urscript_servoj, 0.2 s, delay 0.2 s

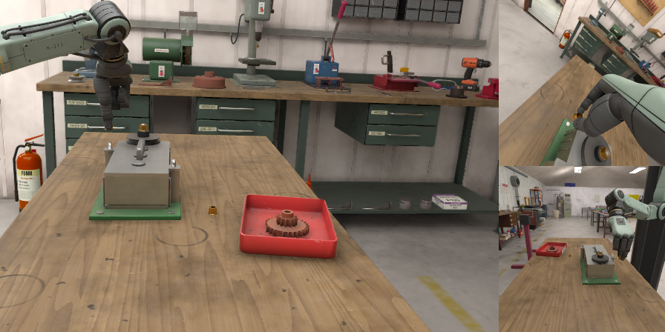R joints 46 7 99 33 -88 -61, 490 -253 129, 1 0 -100, 95 31 1, 3, tips 19 40 148, 21 70 151, 9 54 76, -13 52 68. Torso joints 834. Base. Camera -639 -775 364, 95 15 -26, 17 -98 6
servoj([0.8066, 0.1298, 1.7203, 0.5792, -1.5326, -1.0567])
rq_move(249)
set_thumb([0.019, 0.040, 0.148])
set_index([0.021, 0.070, 0.151])
set_middle([0.009, 0.054, 0.076])
set_ring([-0.013, 0.052, 0.068])
set_torso([0.834])
set_base([0.000, 0.000, 0.0000])

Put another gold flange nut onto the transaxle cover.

servoj([0.9373, 0.1849, 1.6509, 0.6611, -1.7643, -1.3915])
rq_move(255)
set_thumb([0.020, 0.053, 0.145])
set_index([0.024, 0.056, 0.145])
